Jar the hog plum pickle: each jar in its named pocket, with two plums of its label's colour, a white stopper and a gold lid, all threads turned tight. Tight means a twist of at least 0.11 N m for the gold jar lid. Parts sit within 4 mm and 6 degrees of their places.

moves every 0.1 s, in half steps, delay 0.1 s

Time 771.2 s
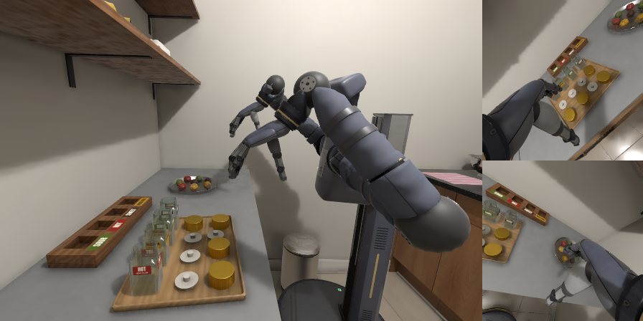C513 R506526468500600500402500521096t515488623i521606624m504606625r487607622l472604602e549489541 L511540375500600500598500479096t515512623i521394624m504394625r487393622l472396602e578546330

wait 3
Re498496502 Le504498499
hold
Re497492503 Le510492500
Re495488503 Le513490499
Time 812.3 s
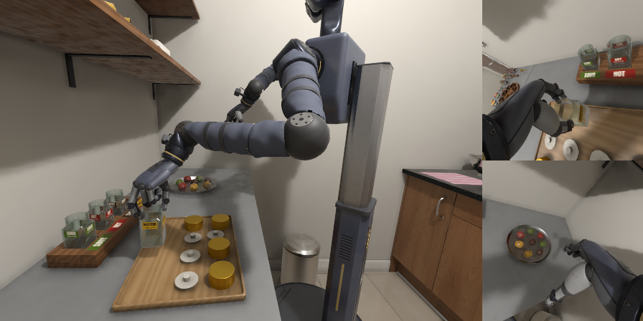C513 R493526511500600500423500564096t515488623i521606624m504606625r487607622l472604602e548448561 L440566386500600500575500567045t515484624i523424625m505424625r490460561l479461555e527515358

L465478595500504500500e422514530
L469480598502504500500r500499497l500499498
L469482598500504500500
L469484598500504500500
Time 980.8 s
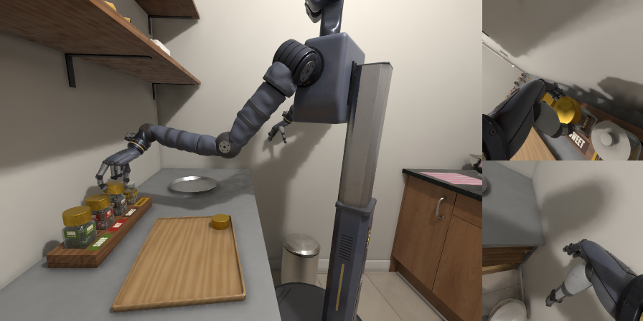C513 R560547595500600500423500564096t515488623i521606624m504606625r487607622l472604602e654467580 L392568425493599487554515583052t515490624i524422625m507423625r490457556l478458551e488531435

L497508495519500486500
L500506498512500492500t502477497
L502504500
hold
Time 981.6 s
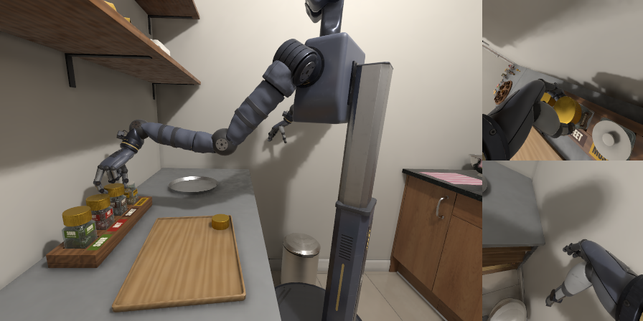C513 R561547595500600500423500564096t515488623i521606624m504606625r487607622l472604602e654467580 L392569425500600499555501584052t516490624i524422625m507423625r490457556l478458551e486529435

L500504500500530498500t503474496i498512499m499514497
L500504500502560498500t502474496
L500504500502584498500
L500504500502598500500m501514496
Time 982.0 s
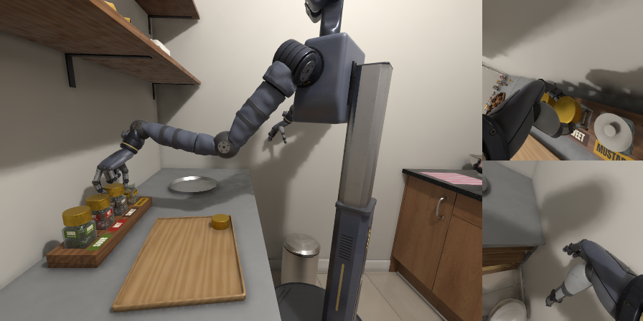C513 R561547595500600500423500564096t515488623i521606624m504606625r487607622l472604602e654467580 L392569425500600500577500564052t517489625i523422625m505423625r490457556l478458551e491534428

L500504500502604500500
L500504502500606500500
L500504502500606500500
L502504502502606500500t499474496
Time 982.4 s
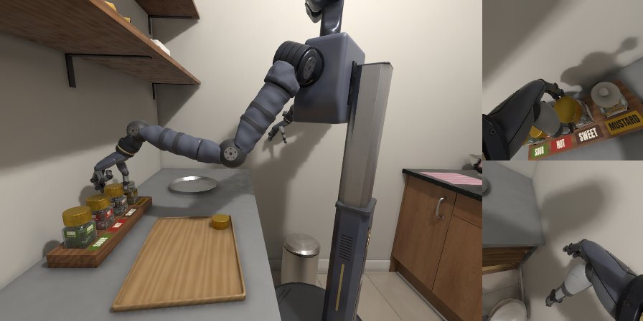C513 R561547595500600500423500564096t515488623i521606624m504606625r487607622l472604602e654467580 L392569425500600499600500493052t517489625i524422626m506423625r490457556l478458551e493533410

L502504502502606498500
L502504500502604498500
L502504500502592500500
L504504501502576500500
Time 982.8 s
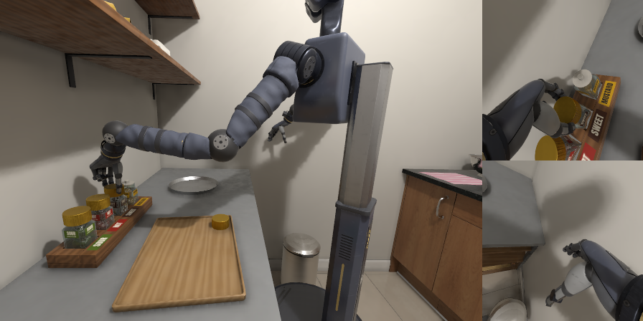C513 R561547595500600500423500564096t515488623i521606624m504606625r487607622l472604602e654467580 L392569426500600500573499432052t516489624i524422626m506423625r490457556l478458551e485525402

L502502500500546500500
L502502498
hold
hold
